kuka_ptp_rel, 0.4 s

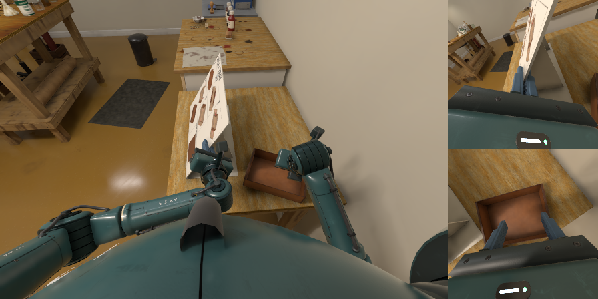R joints 1 10 -12 124 -9 -99 36, 421 -244 115, 46 -22 -86, -43 -90 0, 70. L joints 36 14 -80 98 -38 -87 56, 502 17 154, 96 13 -24, -1 -86 -51, 3. Torso joints 462. Base. Head -5 50. Camera 106 -6 605, 64 -5 -77, -8 -100 0

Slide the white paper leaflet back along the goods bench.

L: PTP_REL {A1 -0.11, A2 0.37, A3 -0.03, A4 0.73, A5 0.10, A6 0.15, A7 -0.10}
L: GRIP(35.8)
